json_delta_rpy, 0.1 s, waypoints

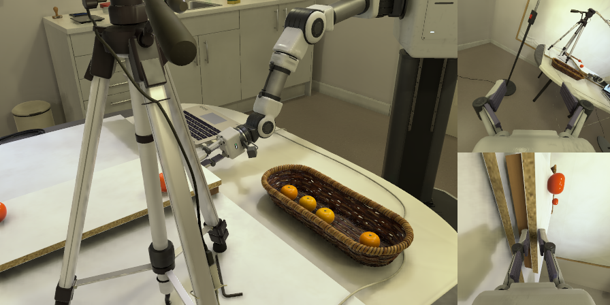R 655 -747 66, 65 -71 -27, 19 -20 96, 17. L 581 325 189, 78 -62 -13, -53 -75 41, 96. Camera 1636 -461 612, -87 -18 -45, -18 98 -4

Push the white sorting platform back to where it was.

{"right": {"position": {"x": 1.1, "y": 0.3, "z": -3.5}, "rotation": {"roll": -0.6, "pitch": -0.9, "yaw": 0.2}, "grip": 0.10}, "left": {"position": {"x": -0.4, "y": 1.0, "z": -0.1}, "rotation": {"roll": -0.1, "pitch": -0.1, "yaw": 0.0}}}
